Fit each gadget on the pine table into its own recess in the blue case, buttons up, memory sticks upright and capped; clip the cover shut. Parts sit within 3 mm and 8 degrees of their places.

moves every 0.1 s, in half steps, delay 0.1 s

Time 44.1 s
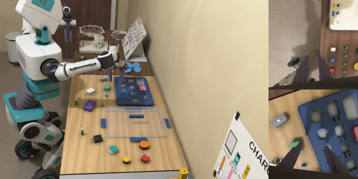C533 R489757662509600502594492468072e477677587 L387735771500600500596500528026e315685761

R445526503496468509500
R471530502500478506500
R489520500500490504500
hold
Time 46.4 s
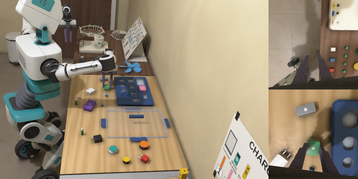C533 R476768662500600500600500495039e478681589 L387735771500600500596500528026e315685761

R514434491500498500500
R526436482499496502500
R538446474499494502500
R552462464500494500500
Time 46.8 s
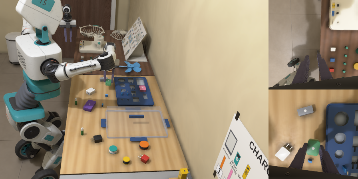C533 R479755660500600501600500497039e477677585 L387735771500600500596500528026e315685761

R566478457498494499500
R578490447498494499500e497506464
R592496439500492500500e497510463
R600498434501492498500e498516465
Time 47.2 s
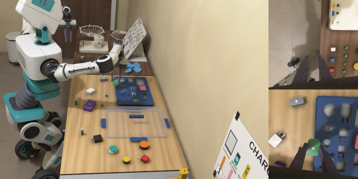C533 R493749650499600500600501502039e476678577 L387735771500600500596500528026e315685761

R602502430499492497500e500518472
R597506432499492497500e502516484
R589512440498492499500
R574524453498494499500
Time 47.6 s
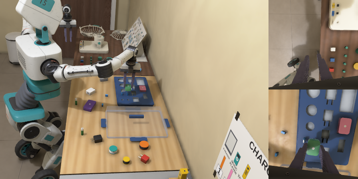C533 R515749635499600501600501508039e476682571 L387735771500600500596499528026e315685761

R552536466499496497500
R531542480
R514540492501498498500
R503528499
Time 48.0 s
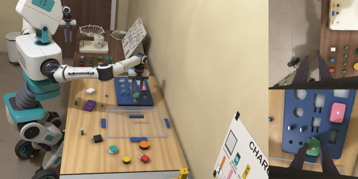C533 R527756627500600500599500511039e477686571 L387735771500600500596499528026e315685761

R500512500
hold
hold
R500502500
R500506500
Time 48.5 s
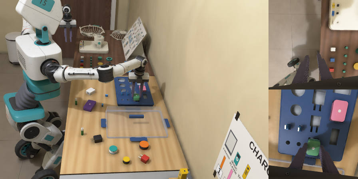C533 R528760627500600500599500512039e477688571 L387735771500600500596500528026e315685761

R500510500
R500510500
R500510500
R500510500
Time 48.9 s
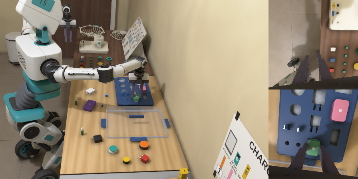C533 R528762627500600500599500512039e478688571 L387735771500600500596500528026e315685761

R500510500
R500508500
R500508500
R500510500
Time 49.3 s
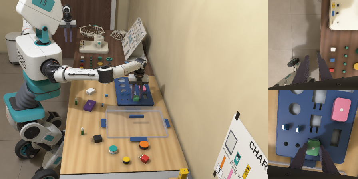C533 R528764627500600500599500512039e478689571 L387735771500600500596500528026e315685761

R500508500
hold
hold
hold
R500500500502500501517
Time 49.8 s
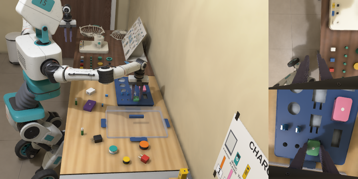C533 R528765627500600500599500512039e478690571 L387735771500600500596500528026e315685761

hold
R500500500500500500500
hold
hold
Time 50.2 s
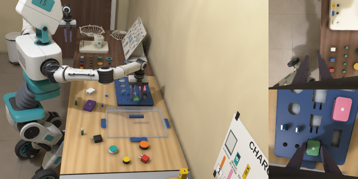C533 R528765627500600501599500512055e478690571 L387735771500600500596500528026e315685761

hold
R500488500
R498468499
R492456486500504500500
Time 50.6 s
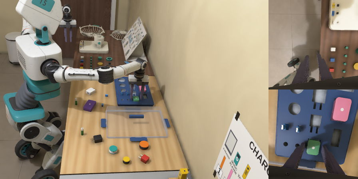C533 R528763627500600501599500512056e478690571 L387735771500600500596500528026e315685761

R481458465500512500500
R467468440500520500500e476488435
R453480416499526502500e463498411
R442492399499534502500e452514396
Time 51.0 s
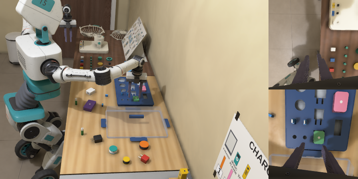C533 R522755617500600501600500501056e474687562 L387735771500600500596500528026e315685761

R439498391499540502500
R438500388499544502500
R436502388499546502500
R436502388499546502500
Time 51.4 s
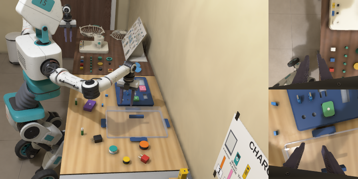C533 R509754593501600501596500470056e462693539 L387735771500600500596500528026e315685761

R439500386497548503500
R439500386497550503500
R437502386499548504500
R437502386499548504500e410550461
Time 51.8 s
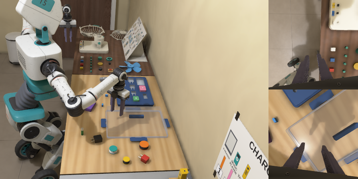C533 R495754569501600501579500438056e444710523 L387735771500600500596500528026e315685761

R437502386497546503500e399522461
R438502388497542501500e395498466
R440504394497538501500e397484473
R450512408497532501500e408474482
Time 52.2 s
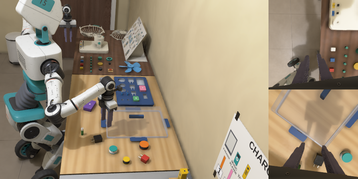C533 R481755545501600501554501416056e421717515 L387735771500600500596500528026e315685761

R461524427497524501500e421472489
R474530449497518501500e445466494
R485534471499512502500e463470496
R494526489500508500500e481478499
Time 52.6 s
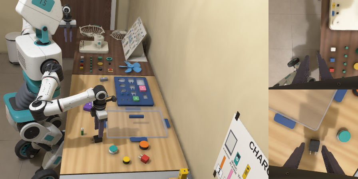C533 R474761531500600500539500408056e404711512 L387735771500600500596500528026e315685761

hold
hold
R502500501
hold
R500506500
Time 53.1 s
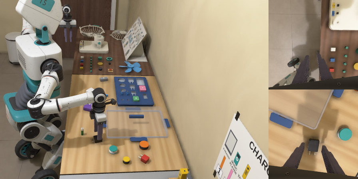C533 R473763530500600500536500407056e401708512 L387735771500600500596500528026e315685761

R500516500500498500500
R500524500
R500524500
R500518500
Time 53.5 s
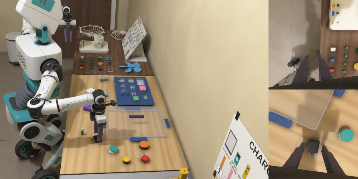C533 R473766530500600500537500407056e401708512 L387735771500600500596500528026e315685761

hold
hold
hold
R500500500500500500470
hold
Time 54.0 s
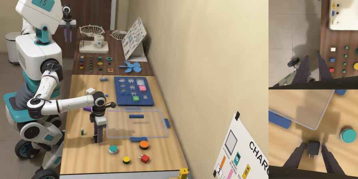C533 R473768530500600500537500407056e401709512 L387735771500600500596500528026e315685761

hold
hold
hold
hold
R502486501
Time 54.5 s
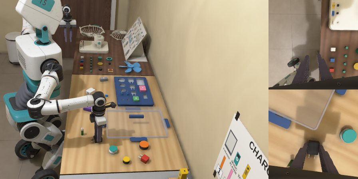C533 R473769530500600500537500407037e401709512 L387735771500600500596500528026e315685761

R502464501500498500500
R503446510500494500500e511472498
R508436524500490500500e520454499 Le502502501
R514438542500486500500e527444502
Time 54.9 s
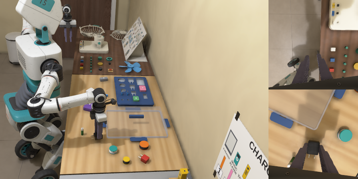C533 R474762531500600500539500408037e402706512 L387735771500600501596500528026e315685761

R521454562500482500500e544456504
R528472584500480500500e564482505
R535488599502476501500
R541496612502472501500
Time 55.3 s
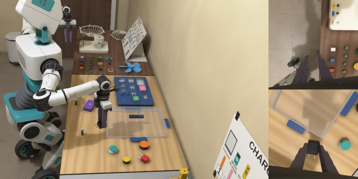C533 R478751544500600500551499414037e411697512 L387735771500600501596500528026e315685761

R542500619500468500500
R541500621500466500500
R543500623503466499500
R543500623503466499500
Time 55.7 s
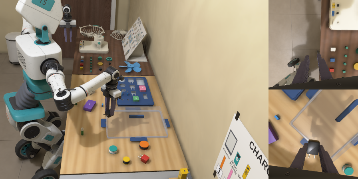C533 R487751570500600499570500428037e435699518 L387735771500600501596500528026e315685761

R543500622501464498500
R543500622500464500500
R543500623501464498500
R543498623501464498500e579512601
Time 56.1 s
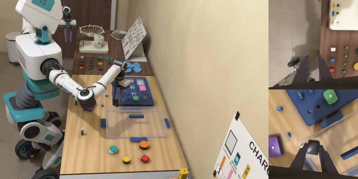C533 R497751597499600500586501449037e460705535 L387735771500600501596500528026e315685761

R543498623501464498500
R543498623501464498500e555492607
R543500622503466499500e544484609
R545498622503468497500e535484614
